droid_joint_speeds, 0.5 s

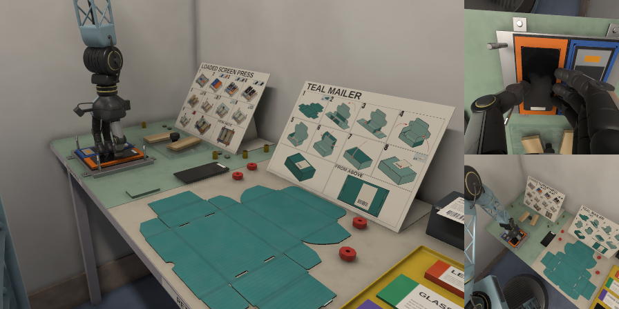R joints 37 55 0 118 4 6 -62, 487 -314 48, 1 1 -100, 93 36 1, 42, tips 0 -34 175, 30 31 178, 0 31 178, -30 31 178. Torso joints 688. Base. Camera -603 -370 435, 89 -28 -37, -29 -96 1

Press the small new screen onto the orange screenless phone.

[0.03, -0.06, 0.00, 0.02, -0.02, 0.04, -0.01, 0.68, 0.000, -0.004, 0.002, 0.000, 0.000, 0.000, 0.000, 0.002, 0.000, 0.000, 0.002, -0.001, 0.001, 0.000, 0.000, 0.000]
